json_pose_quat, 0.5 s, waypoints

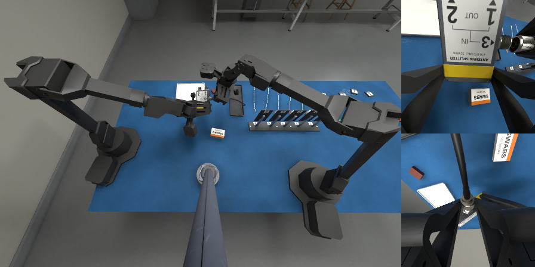R 307 28 186, 10 35 -93, -100 3 -9, 19. L 278 79 135, 61 -32 -72, -7 -93 36, 60. Camera -99 12 647, 43 9 -90, 20 -98 0
{"right": {"position": [0.307, 0.028, 0.186], "rotation": [0.161, -0.689, 0.701, 0.092], "gripper": 0.019}, "left": {"position": [0.278, 0.079, 0.135], "rotation": [0.183, 0.928, 0.026, 0.324], "gripper": 0.060}}

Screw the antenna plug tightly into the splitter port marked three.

{"right": {"position": [0.308, 0.029, 0.191], "rotation": [0.159, -0.690, 0.700, 0.092], "gripper": 0.014}, "left": {"gripper": 0.055}}
